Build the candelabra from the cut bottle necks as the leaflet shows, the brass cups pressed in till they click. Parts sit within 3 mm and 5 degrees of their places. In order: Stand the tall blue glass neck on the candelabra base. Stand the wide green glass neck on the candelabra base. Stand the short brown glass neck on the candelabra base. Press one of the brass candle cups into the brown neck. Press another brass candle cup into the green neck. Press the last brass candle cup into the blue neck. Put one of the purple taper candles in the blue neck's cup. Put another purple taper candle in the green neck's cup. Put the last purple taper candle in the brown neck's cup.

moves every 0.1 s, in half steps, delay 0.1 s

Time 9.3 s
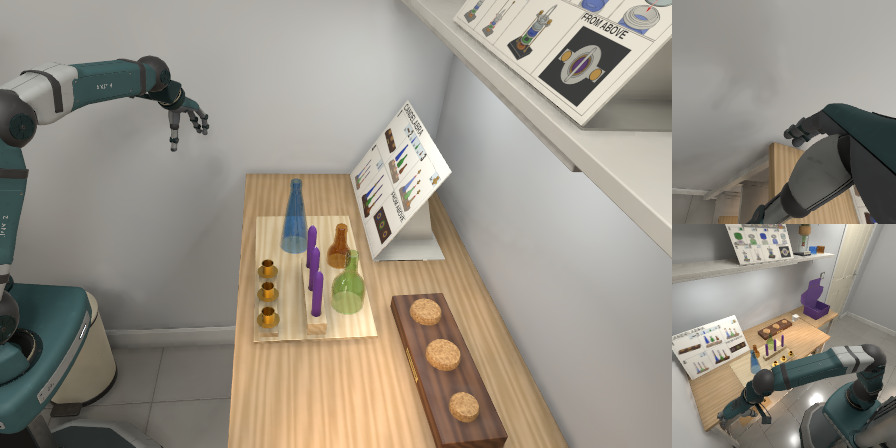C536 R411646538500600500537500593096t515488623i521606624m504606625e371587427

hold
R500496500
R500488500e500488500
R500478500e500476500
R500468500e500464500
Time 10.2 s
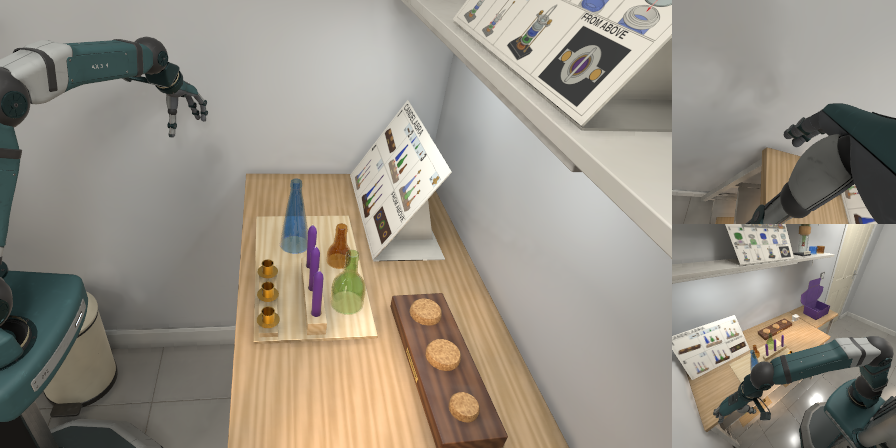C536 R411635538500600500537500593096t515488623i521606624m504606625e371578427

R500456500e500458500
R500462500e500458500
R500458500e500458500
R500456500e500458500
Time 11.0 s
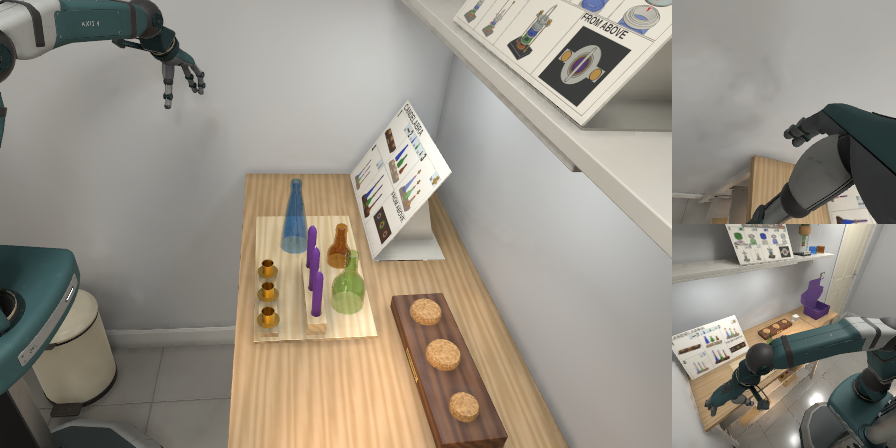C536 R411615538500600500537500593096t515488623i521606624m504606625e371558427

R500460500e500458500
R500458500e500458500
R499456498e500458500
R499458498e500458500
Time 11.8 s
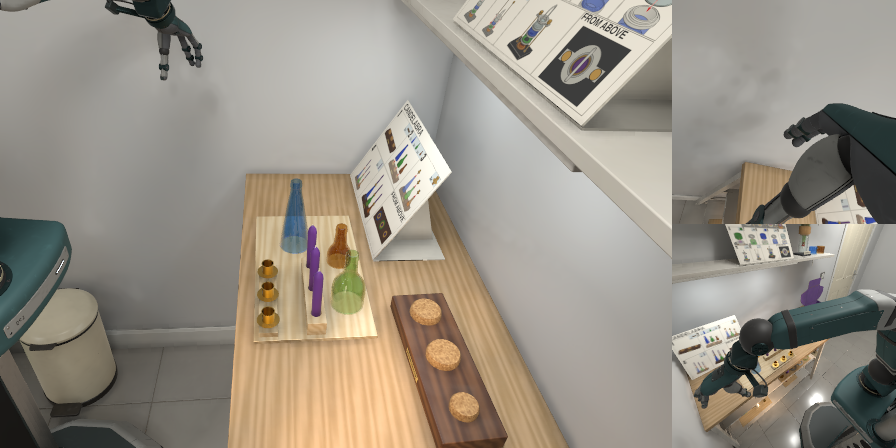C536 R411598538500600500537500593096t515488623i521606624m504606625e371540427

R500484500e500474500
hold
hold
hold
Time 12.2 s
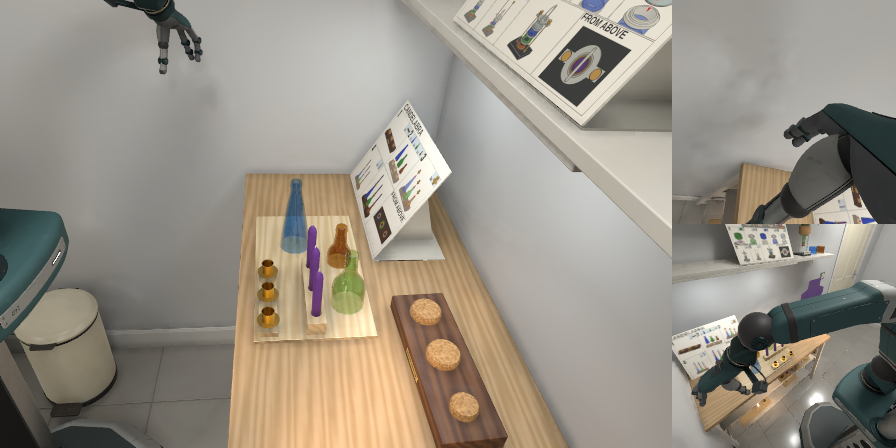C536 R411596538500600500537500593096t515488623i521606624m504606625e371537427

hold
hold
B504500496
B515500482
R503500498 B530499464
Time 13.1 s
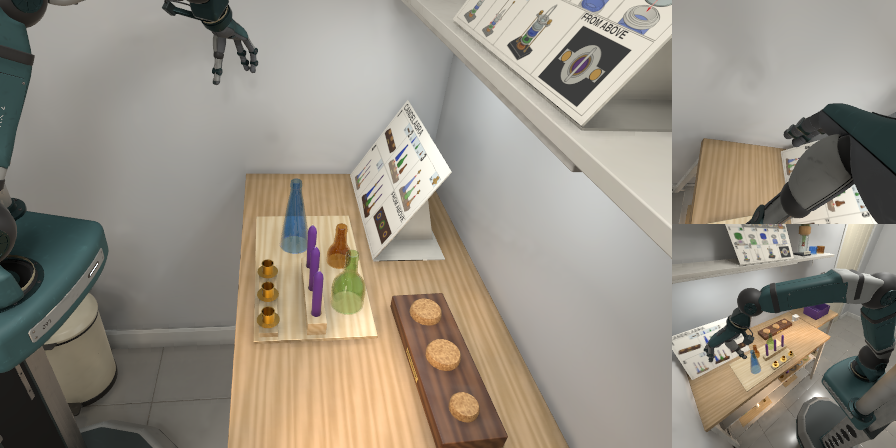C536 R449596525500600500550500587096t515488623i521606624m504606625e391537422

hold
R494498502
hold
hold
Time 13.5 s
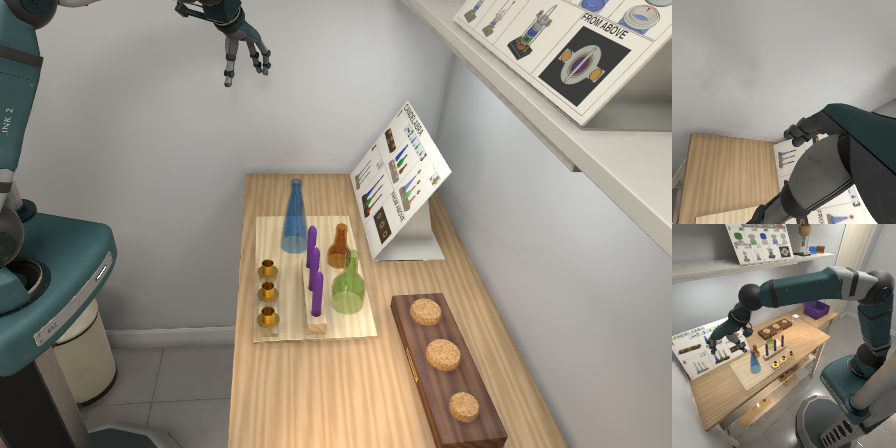C536 R453596523500600500551500586096t515488623i521606624m504606625e396537421

R512512490500502500500t500503501i500497501m500496500
R522524479500506500500t500512501i500488501m500488500
R538538464500510500500m500488500
R550546452500512500500t500512500i500489500m500488500
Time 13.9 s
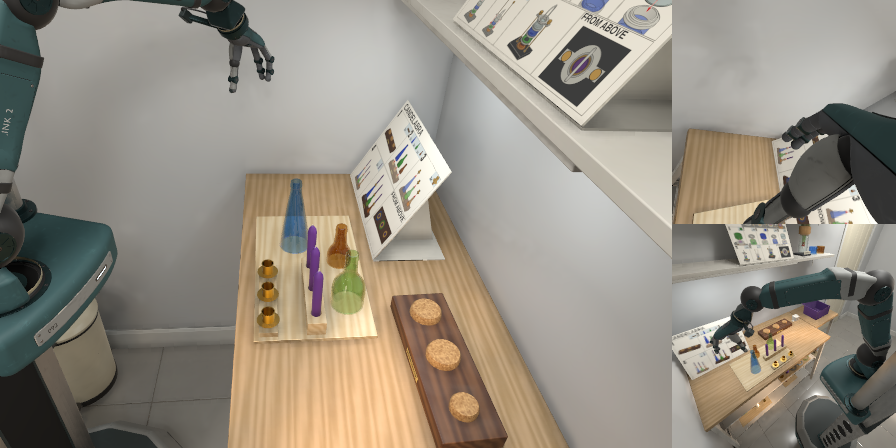C536 R457600519500600500554500584083t515498625i521595626m504596625e397537419

R559552443500514500500t500511500i500490500m500488500
R562552441500516500500t500512500i500488500m500488500
R564554440500516500500t500513500i500489500m500488500
R564556440500516500500t500504500i500499500m500499500
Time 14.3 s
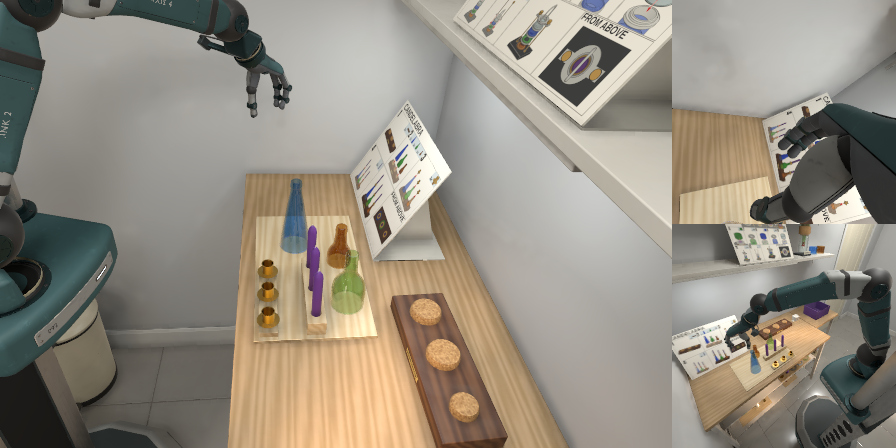C536 R469612508500600500563500577056t515511624i521582626m504582625e400536417

R566558439499516498500t501516498i500492499m500495499
R564558440499514498500t500499500i500499500m500499500
R555560446500514500500t501513498i500488499m500492499
R546560454500512500500t499496500i500500501m500498500
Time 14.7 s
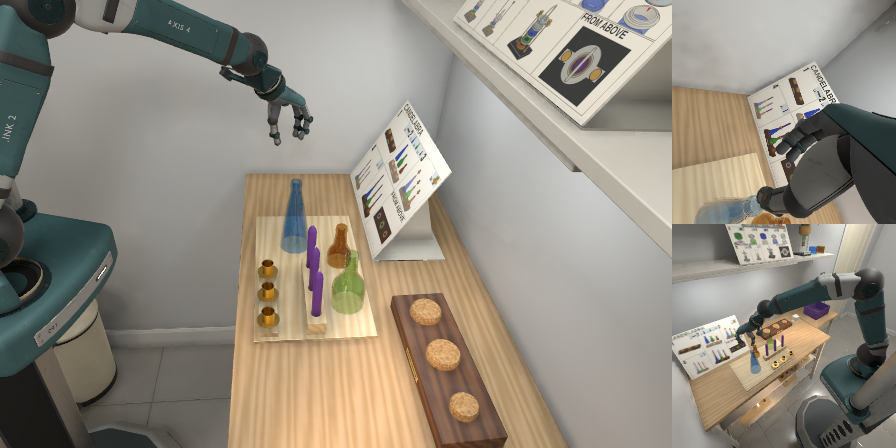C536 R481622498500600500570500571045t516519624i521578625m504579625e404538416

R531552471i500501500
R515540486t499494501i500504500
R506522494500502500500
hold
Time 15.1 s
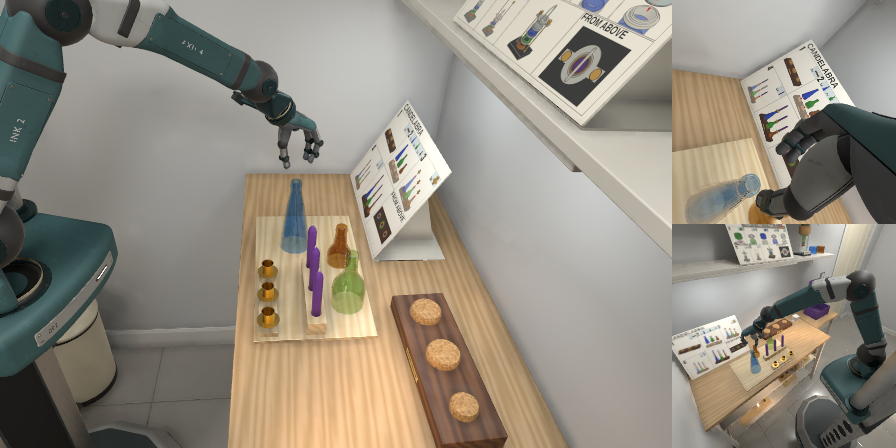C536 R486632493500600500573500568046t515517624i521577625m504577625e409540417

R501498497500500500500
hold
R500502500
R498516501
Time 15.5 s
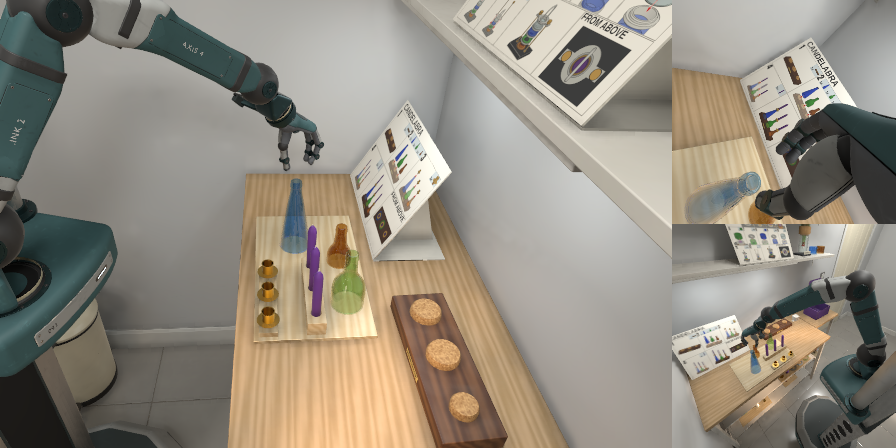C536 R486633493500600500574500568046t515516624i521577625m504577625e409540417

R497532502
R497544502500498500500
R497552502t500502500
R498552501t501507499i500497500m500499500
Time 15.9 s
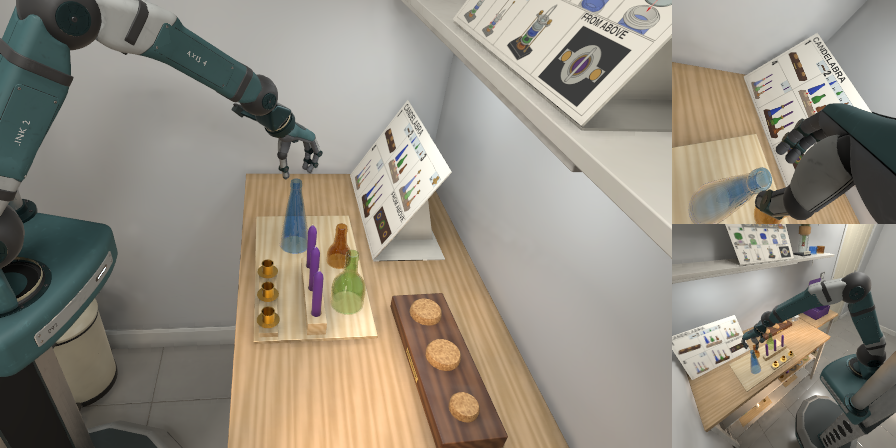C536 R485641493500600500573500568046t515517624i521577625m504577625e412542420

R498548501t500504500i500495500m500496500
R500538500t500505500i500497500m500499500
R500528500t500500501i500498500m500497500
R500514500t500505499i500496499m500499500
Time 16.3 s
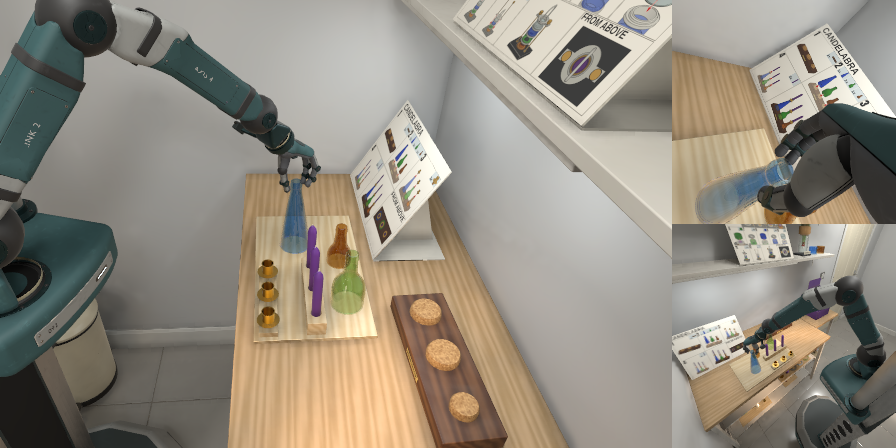C536 R485649493500600500573500568037t515522624i521573625m504575625e414545422

Rt500499500i500499500m500498500
R499500498
Rt500503500i500497500m500496500
Rt500504500i500496500
Ri500496500m500496500
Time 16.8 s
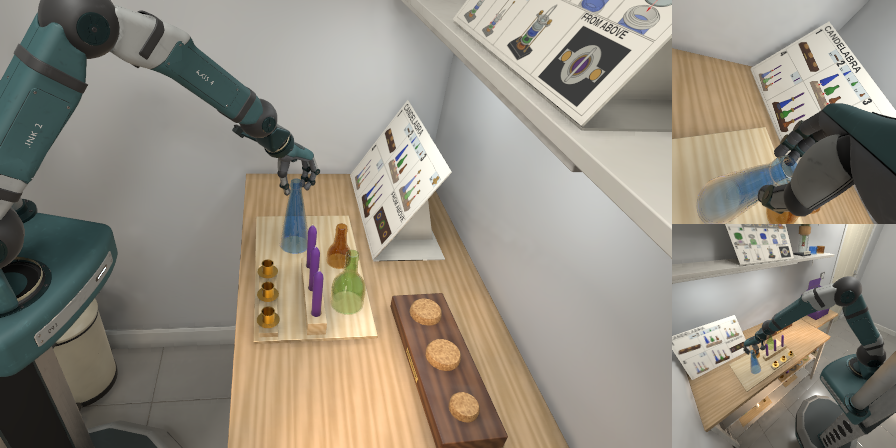C536 R485650493500600500573500568035t515522624i521571625m504572625e415545423

Rt500504500i500496500m500496500
Ri500496500m500496500
Rt500501500i500496500m500496500
Rt500498500i500498500m500496500
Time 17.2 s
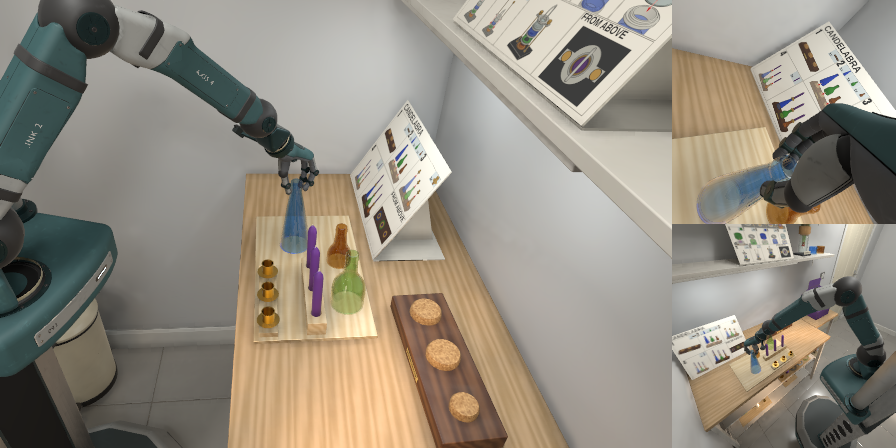C536 R485650493500600500573500568025t515527624i521566625m504567625e415545423

Ri500501500m500496500
Rm500498500
Rt500508499i500496499
Rt501514497i500491498m500498499
Rt500509498i500494499m500499499
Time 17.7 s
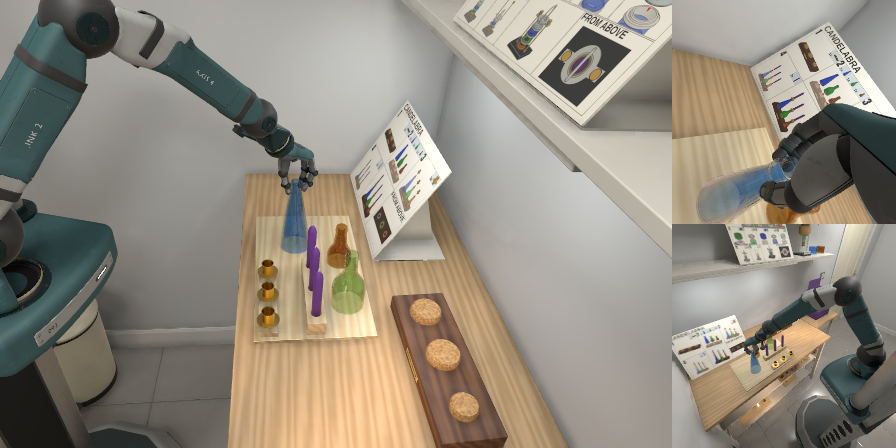C536 R485650493500600500573500568021t515528624i521564625m504564625e415545423

Rt501509498i500494499m500497499
Rt501510497i499493498m500496498
Rt501511497i499492497
Rt501512497i499491497m500495498
hold
R500488500i500492498
R502468499
R507440496500502500500t501514497i500491498
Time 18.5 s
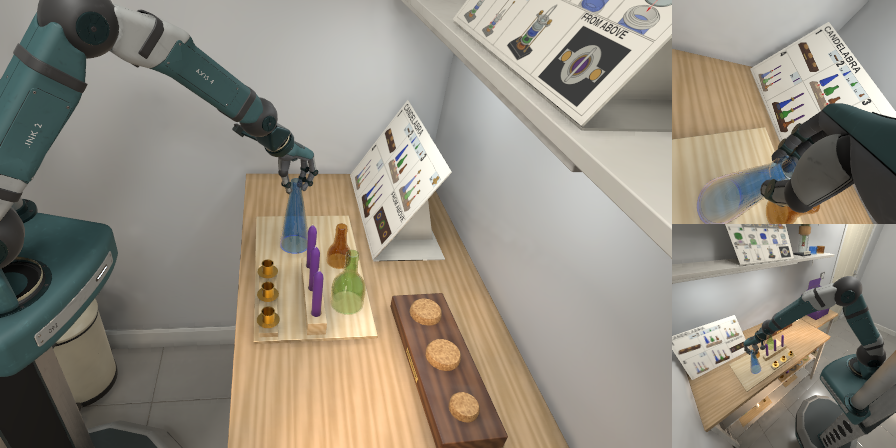C536 R485649493500600500573500568021t515528624i521564625m504563625e414545422

R514416489500504500500t501515496i499490497
R526404481500506500500t501517495i499489496m501494498
R538402474500508500500t501518495i499488496
R550410463500510500500
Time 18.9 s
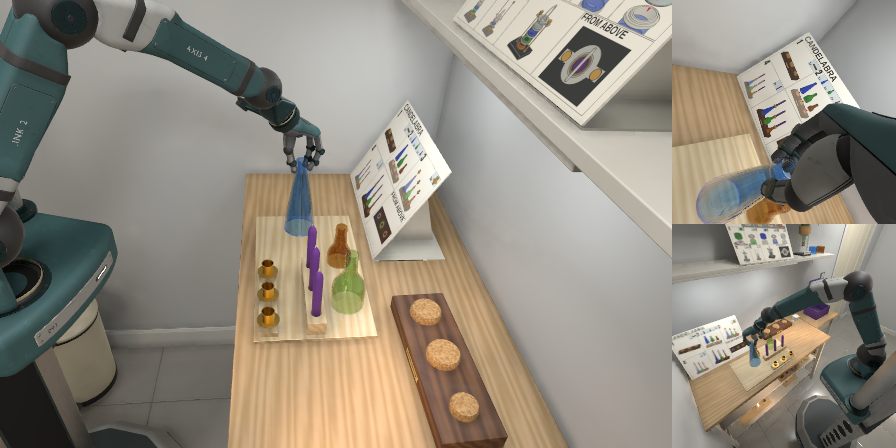C536 R490629490500600500576500565020t515528624i521563625m504563625e410540416

R564422455500514500500m500494498
R574442445500516500500
R584464439500518500500
R588484434500518500500
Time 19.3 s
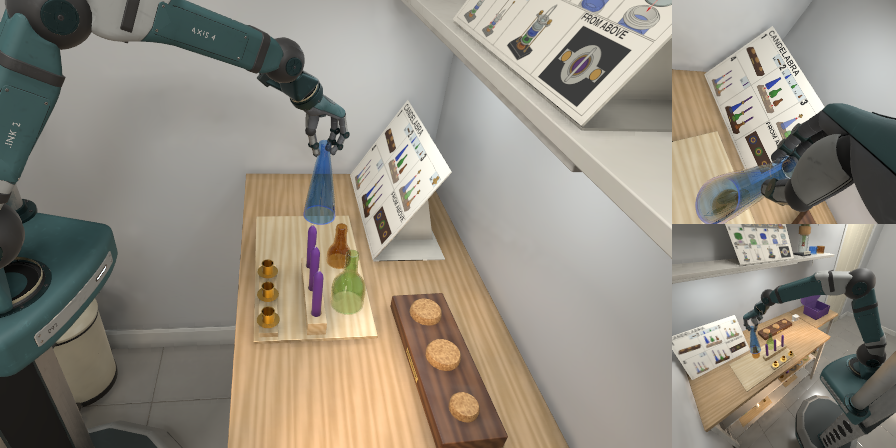C536 R505617480500600500583500556020t515529624i522563625m504564625e413540412

R589500431499518498500
R588510430499518498500
R587516428499518498500
R586518426499516498500
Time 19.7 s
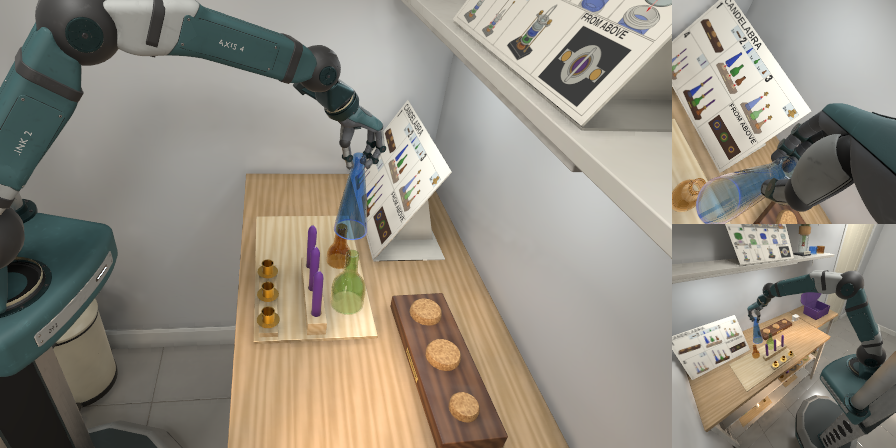C536 R523618466499600500589501545020t515529624i522563625m504564625e423545411

R583522426499516498500
R580524425500516500500
R580524425502516499500
R580524425501516497500
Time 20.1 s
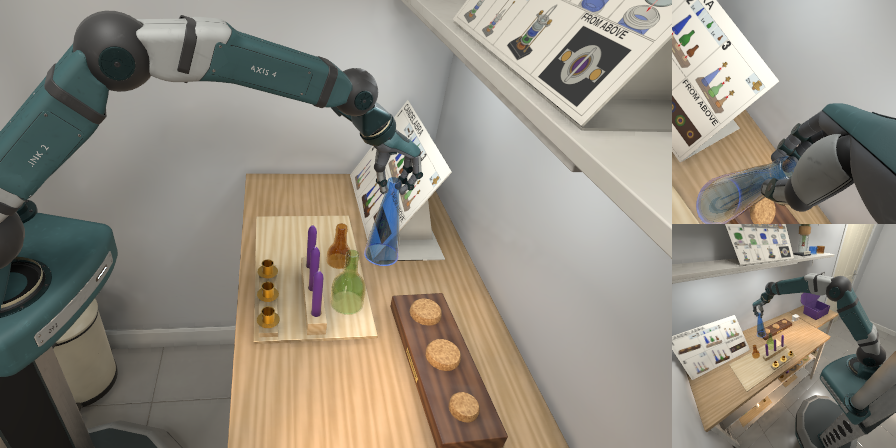C536 R538623453499600500593501536020t515529624i522563625m504564625e431550409

R580526425501514497500
R578530429500514500500
R572536435500512500500
R557538447499510498500
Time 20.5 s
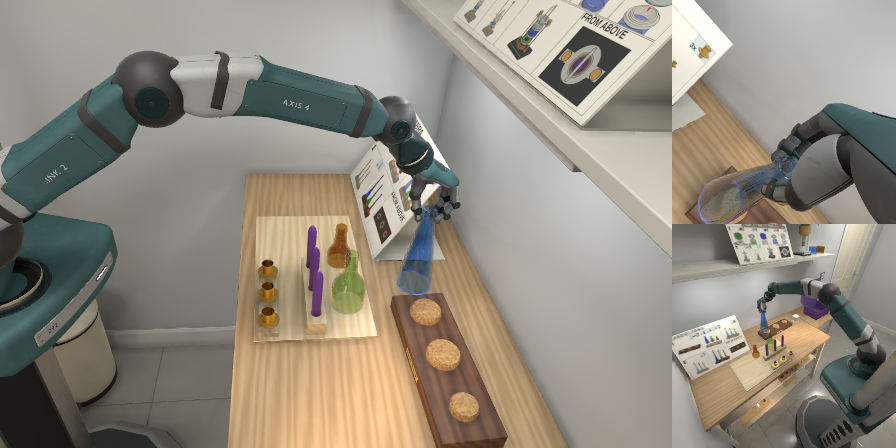C536 R556630437499600500597501524020t515529624i522563625m504564625e445564405

R535536466
R515526483
hold
R501502497
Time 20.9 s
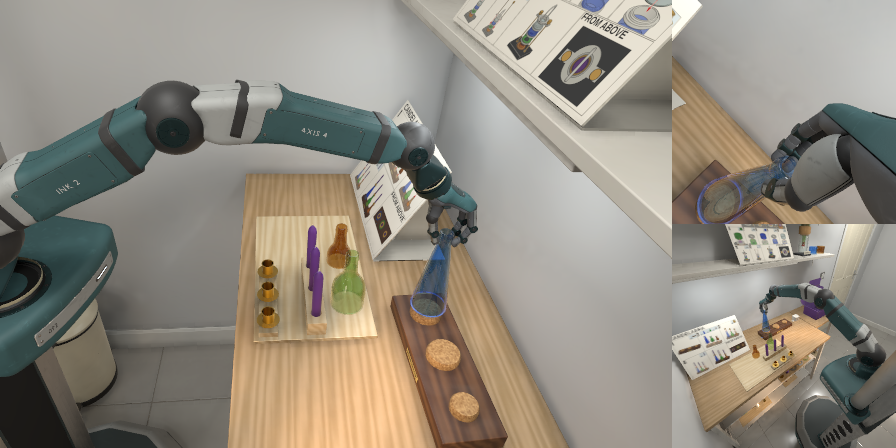C536 R561636433500600499597500522020t515529624i522563625m504564625e448570403

hold
hold
R496508498500502500500
R495516496
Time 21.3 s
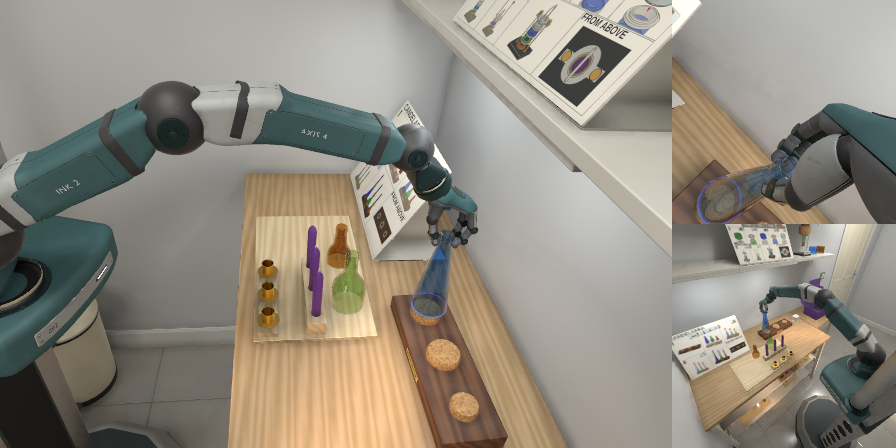C536 R561636432500600500597500522020t515529624i522563625m504564625e448570403

R497522495
R499520498
R499522498500500500500
R500518500
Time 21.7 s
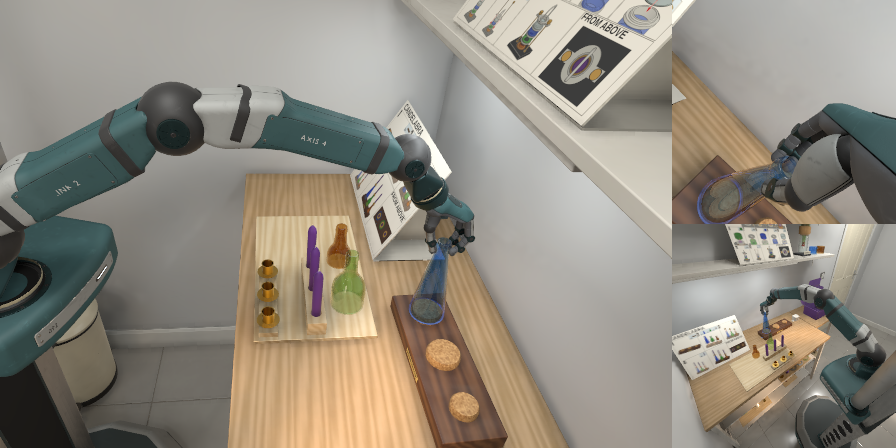C536 R561642432500600500598500522020t515529624i522563625m504564625e449570403

R500510500t502517494
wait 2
R499502498
hold
Rt502513496i499491497m500495498
Rt501504499i500497499m500498499
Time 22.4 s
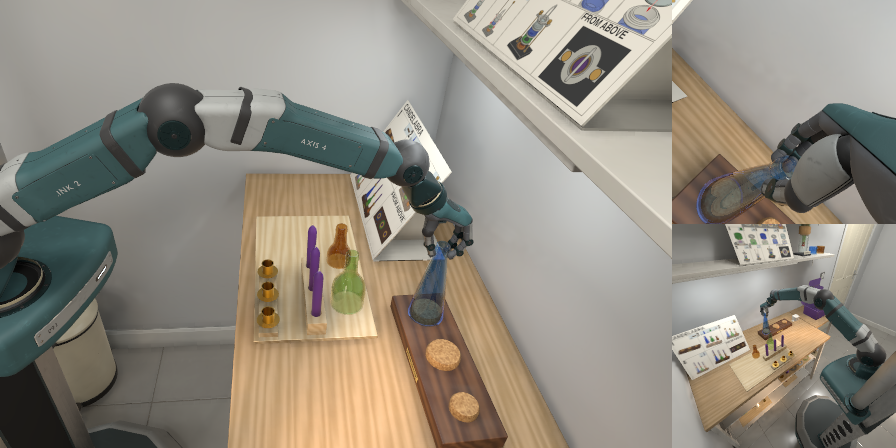C536 R560643432500600500598500522020t516528624i522563625m504563625e449570403

R500502500t500499500i500501500m500501500
Rt500497500i500503500m500504500
Rt500496500i500504500m500505500
hold
Ri500502500
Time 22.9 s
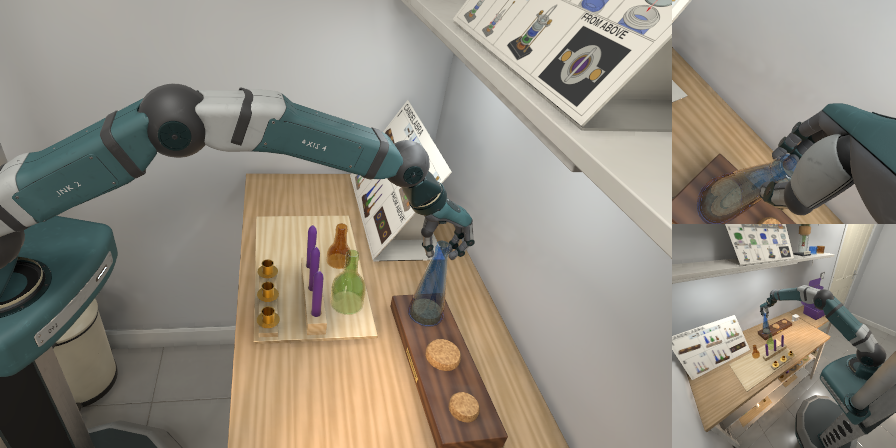C536 R560643432500600500598500522029t516524624i522568625m504568625e449571403

Ri500502500m500502500
R500498500t500494500i500507500m500507500
R500484500t500493500i499509500m500508500
R500468500
R497450499
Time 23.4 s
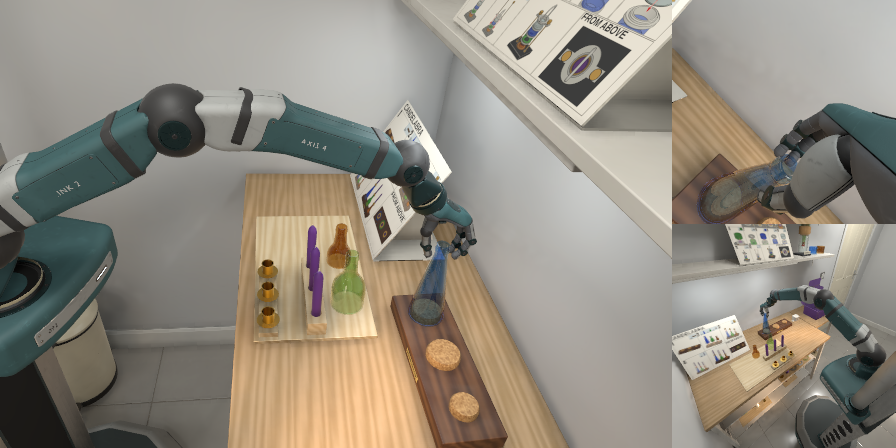C536 R560642432500600500598500522040t516520624i522574625m504574625e449570403

R494444502
R478452507500498500500
R458468512500496500500
R433488521500494500500
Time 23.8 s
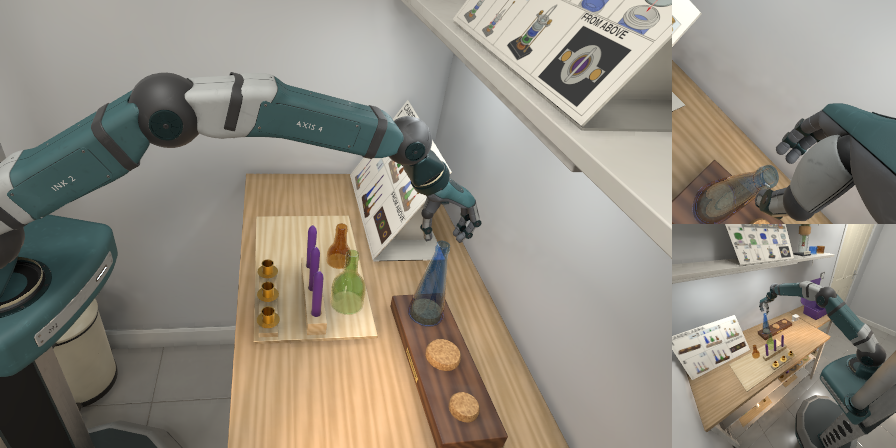C536 R559632432500600500598500522046t515517624i521577625m504577625e446566403

R417506527500492500500
R410524529501492502500
R408536528501492502500
R410544526499492503500
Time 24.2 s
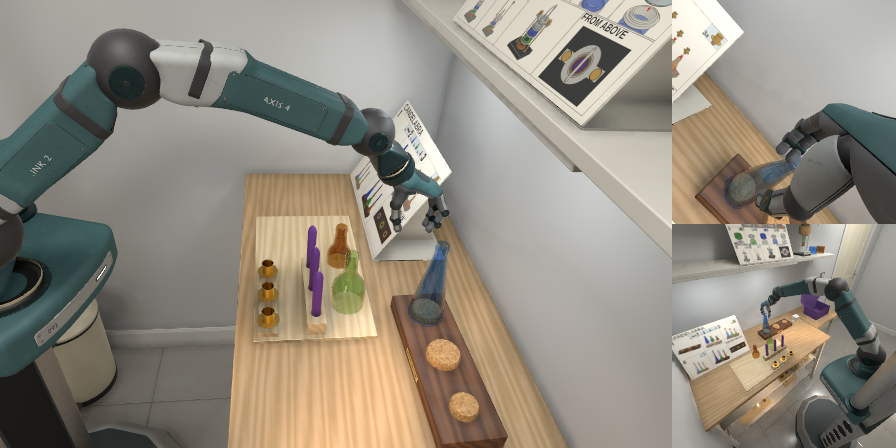C536 R540634438501600500596499527046t515517624i521577625m504577625e432550404

R413548527499490503500
R421552524500492500500
R435554520500494500500
R458548515501496502500
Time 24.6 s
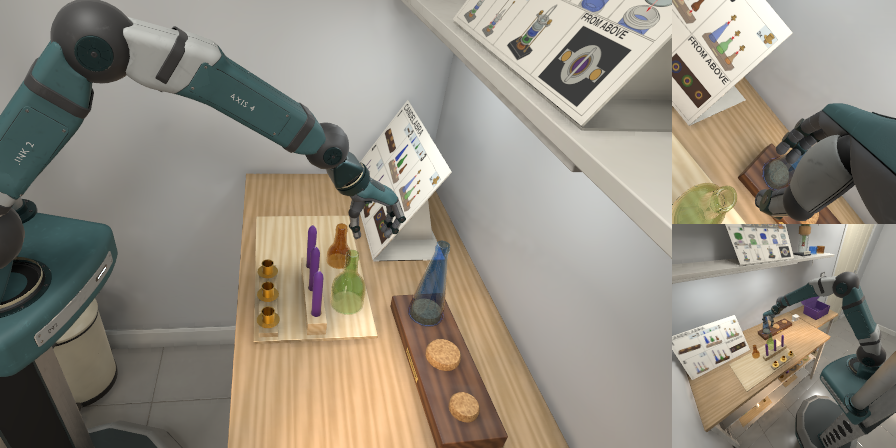C536 R523644443501600500594499533046t515517624i521577625m504577625e426545405

R479540508499498503500
R492524503
R498508501
hold
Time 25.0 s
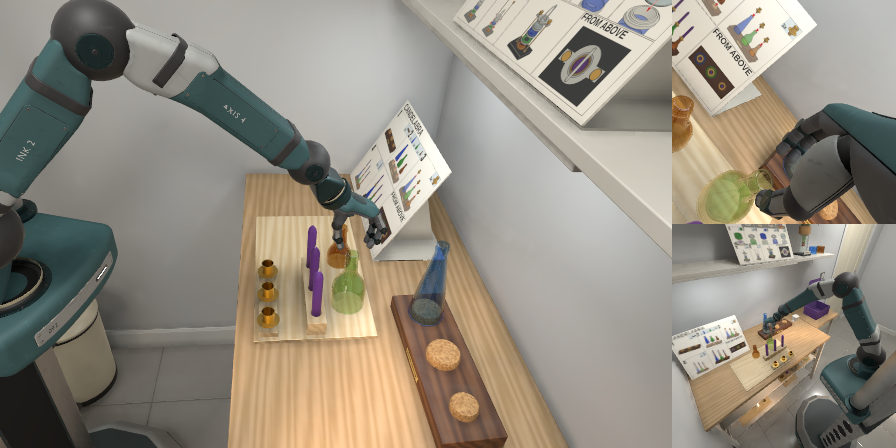C536 R519651444500600500594500535046t515517624i521577625m504577625e426546406

hold
R500516500i500499500
R497532499t500501500i501500500
R497544499t500506500i500497500m500499500
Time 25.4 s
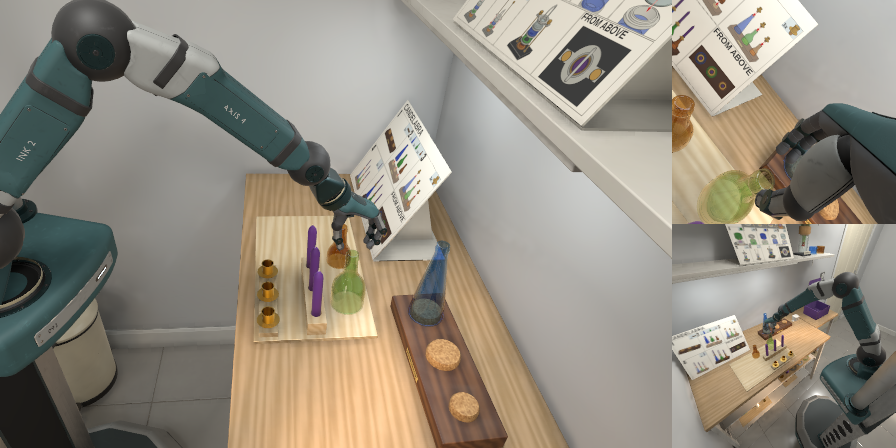C536 R519652444500600500594500535046t515517624i521577625m504577625e427547406

R499544498t500504500i500496500m500496500
R499538498t500504500m500498500
R499528498t499500500m500497500
R500514500t500505500i500497500m500499500
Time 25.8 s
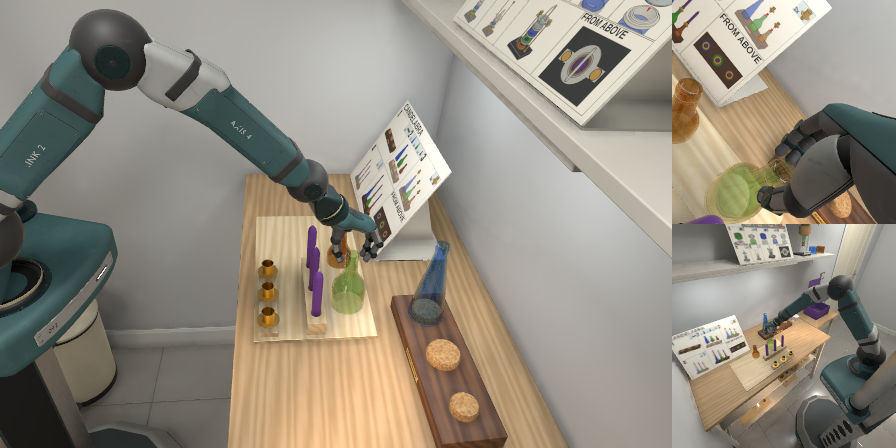C536 R519661444499600500594501535038t516521624i521573625m504574625e431551408

R500506500t500499500i500501500m500501500
Rt500506500i500496500m500498500
Rt500503500i500496500m500496500
hold
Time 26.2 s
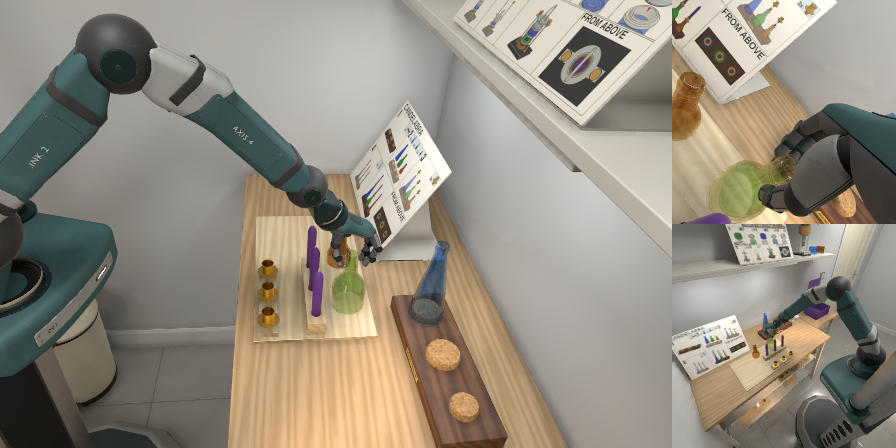C536 R519663444500600500594500535036t515523624i521572625m504574625e432551408

Rt500498500i500496500m500496500
Ri500496500m500496500
Ri500496500m500496500
Ri500495500m500496500
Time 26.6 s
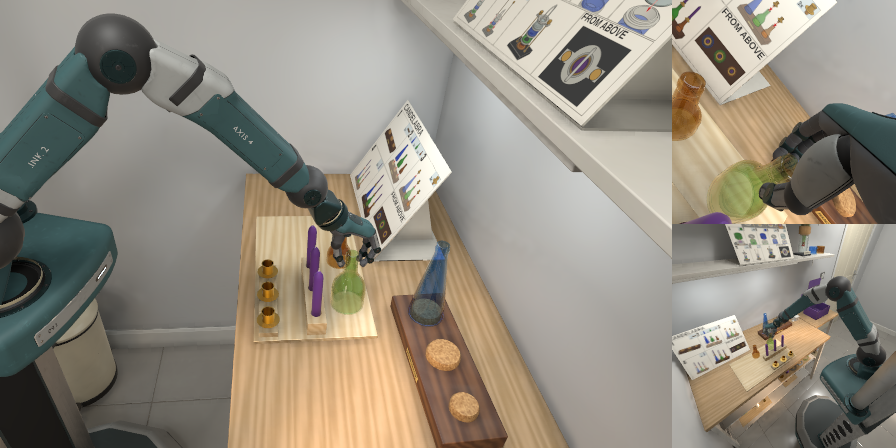C536 R519663444500600500594500535029t515524624i521567625m504568625e432551408

Ri500501500m500496500
Rm500496500
Rm500496500
Rt500503500i500496500m501500500
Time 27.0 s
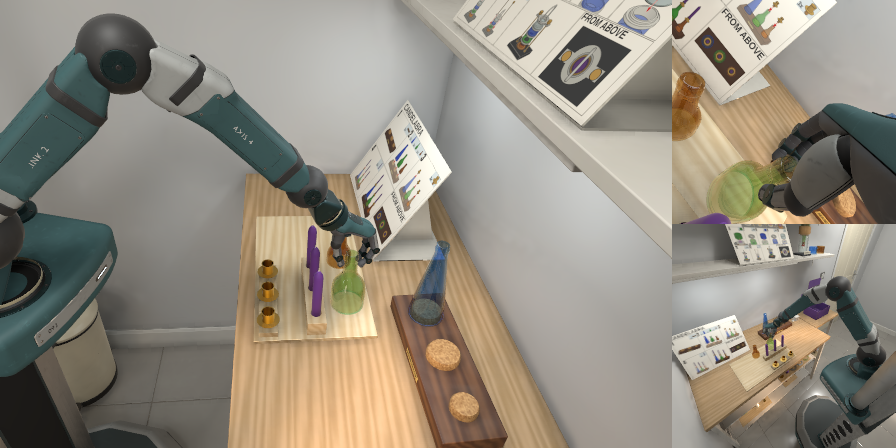C536 R519663444500600500594500535027t515523624i521566625m504564625e432551408

Rt500508499i500493499m500499499
hold
Rt500508498i500494498m500497498
Rt501509498i499493498m500496499
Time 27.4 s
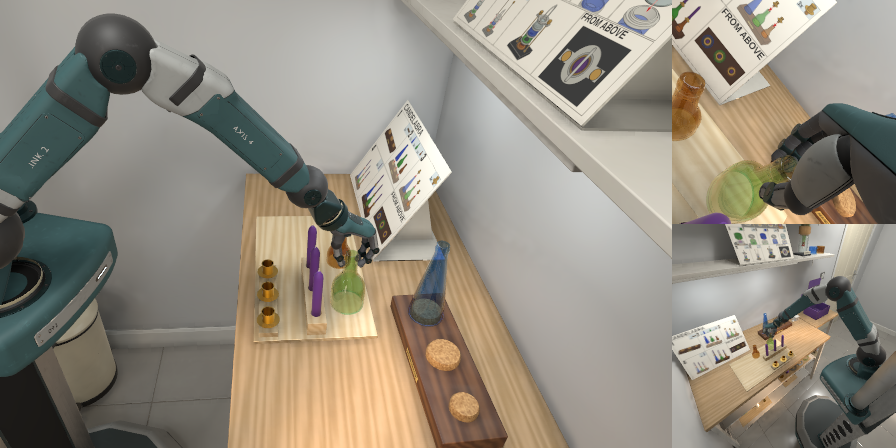C536 R519663444500600500594500535024t515525624i521564626m504564625e432551408

Rt501511498i499492498
hold
Rt501512497i500491497m501495498
R500496500
